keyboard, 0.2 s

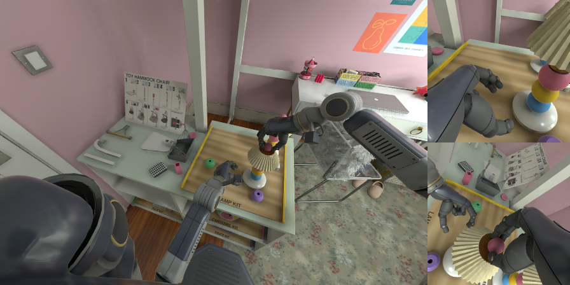R 202 419 352, 0 100 -1, -83 0 55, 21, tips 14 28 124, 24 64 125, 7 65 125, -10 41 61, -21 40 55. L 106 592 331, 64 74 20, 20 8 -98, 58, tips 15 -10 124, 23 -83 126, 6 -83 125, -10 -40 66, -21 -39 59. Base. Camera 679, 1 75 66, 100 -1 0

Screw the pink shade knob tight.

R> e19 x14 ring 0 0 -1 little -1 0 -1
